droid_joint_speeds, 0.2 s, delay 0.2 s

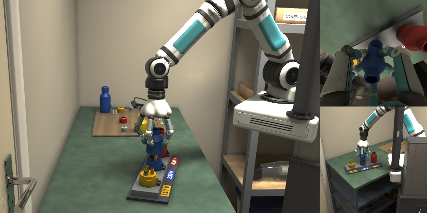R joints -53 29 106 9 44 -165, 351 440 135, -7 8 -99, -85 -53 2, 52, tips 0 -35 146, 33 -10 146, 20 27 146, -20 28 146, -33 -11 146. Torso joints 728. Base. Camera -266 1391 581, 52 -81 -27, -84 -55 4

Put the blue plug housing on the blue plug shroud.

[0.00, 0.02, 0.00, 0.00, -0.03, -0.01, 0.76, 0.000, 0.000, 0.000, 0.000, 0.000, 0.000, 0.000, 0.000, 0.000, 0.000, 0.000, 0.000, 0.000, 0.000, 0.000, 0.000, 0.000, 0.000, 0.00]
